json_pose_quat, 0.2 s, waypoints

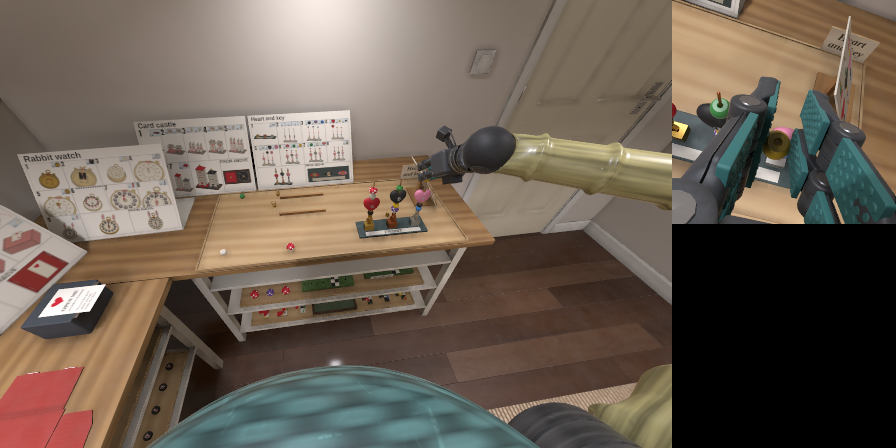R 693 -344 266, 74 4 -67, 4 -100 -1, 19. Base. Head -7 45. Camera 130 -11 651, 70 -9 -71, -12 -99 0
{"arm": {"position": [0.693, -0.344, 0.266], "rotation": [0.012, -0.913, -0.018, -0.407], "gripper": 0.019}, "base": [0.000, 0.000, 0.000], "head": [-0.123, 0.786]}

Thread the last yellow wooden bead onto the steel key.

{"arm": {"position": [0.696, -0.360, 0.265], "rotation": [0.000, -0.912, -0.003, -0.411], "gripper": 0.014}}
